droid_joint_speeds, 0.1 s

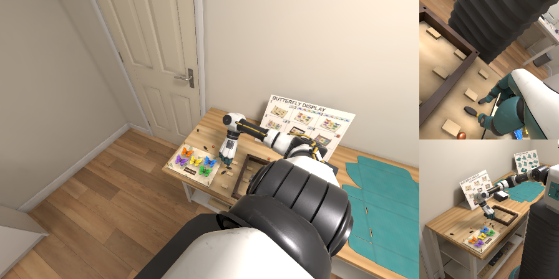R joints -7 59 93 93 -97 -109, 264 -438 78, 0 0 -100, -38 92 0, 11, tips 15 28 125, 15 65 126, 6 43 75, -10 40 66, -21 39 59. Torso joints 439. Base. Head -46 49. Camera 45 -62 739, 46 -47 -75, -72 -70 0

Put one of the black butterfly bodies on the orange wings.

[-0.01, -0.01, -0.03, 0.00, 0.04, -0.01, 0.88, 0.000, 0.000, 0.000, 0.000, 0.000, 0.000, 0.000, 0.000, 0.000, 0.000, 0.000, 0.000, 0.000, 0.000, 0.000, 0.000, 0.000, 0.000, 0.00, 0.00, 0.00]
